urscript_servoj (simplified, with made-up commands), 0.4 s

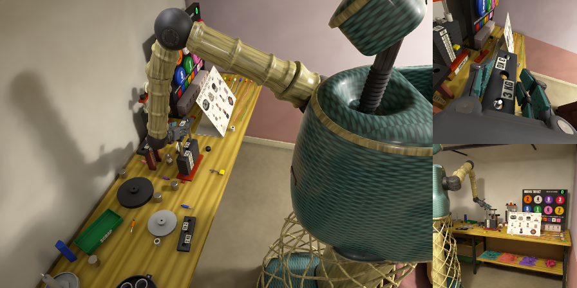R joints 122 6 -6 108 -72 -64 -17, 612 -509 314, -29 -84 -47, -95 32 1, 55. Torso joints 834. Base. Camera 407 550 1194, 3 -72 -69, -100 3 -7
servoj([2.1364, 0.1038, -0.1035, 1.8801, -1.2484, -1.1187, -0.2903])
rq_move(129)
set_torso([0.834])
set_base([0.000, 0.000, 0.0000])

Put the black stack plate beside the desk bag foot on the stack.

servoj([2.0520, 0.0959, -0.1039, 1.8405, -1.2563, -1.0998, -0.2468])
rq_move(151)
set_torso([0.836])
set_base([0.000, 0.000, 0.0003])
